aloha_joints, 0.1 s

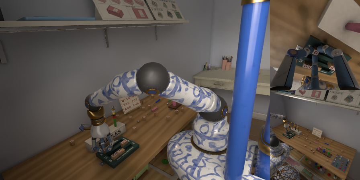R joints -77 54 -61 97 50 62 92, 456 282 38, 1 -4 -100, -3 -100 4, 14, tips 0 -13 145, 14 7 146, -15 8 145. Torso joints 475. Base. Camera -120 653 546, 64 -70 -32, -75 -65 -9
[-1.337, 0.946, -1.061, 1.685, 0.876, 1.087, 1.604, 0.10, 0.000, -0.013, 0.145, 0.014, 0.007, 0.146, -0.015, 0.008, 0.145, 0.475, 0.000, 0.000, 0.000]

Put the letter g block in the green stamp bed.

[-1.336, 0.948, -1.058, 1.686, 0.879, 1.083, 1.602, 0.10, 0.000, -0.014, 0.145, 0.015, 0.007, 0.146, -0.015, 0.008, 0.145, 0.475, 0.000, 0.000, 0.000]
